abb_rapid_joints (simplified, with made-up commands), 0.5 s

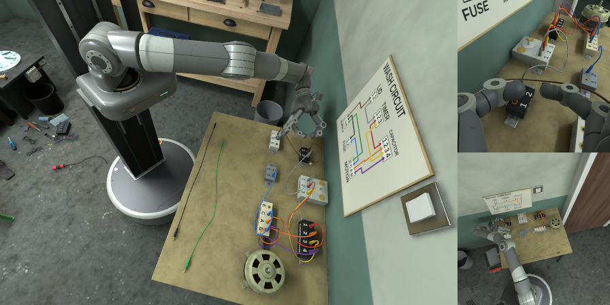R joints -37 84 51 54 115 -133 83, 630 447 109, 71 -59 -39, -62 -78 7, 18, tips 0 -23 159, 30 123 159, 0 18 160, -30 118 162. Torso joints 776. Base. Camera 706 -200 760, -31 45 -84, 71 70 11
MoveAbsJ [-37.2,84.0,50.6,54.4,115.4,-132.9,83.2], v10, fine, tool0;
g_MoveTo 17.6;
Set_thumb [0.0,-23.1,158.8];
Set_index [30.3,122.5,159.0];
Set_middle [0.0,17.8,159.9];
Set_ring [-30.3,118.4,162.5];
Set_torso [775.8];
Set_base [0.0,0.0,0.0];

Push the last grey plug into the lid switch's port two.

MoveAbsJ [-21.4,68.8,59.3,85.7,132.2,-127.1,94.0], v300, fine, tool0;
g_MoveTo 14.1;
Set_thumb [0.0,-19.2,156.8];
Set_index [30.3,125.3,156.3];
Set_middle [0.0,18.5,160.2];
Set_ring [-30.3,123.2,157.2];
Set_base [-0.2,0.0,0.0];
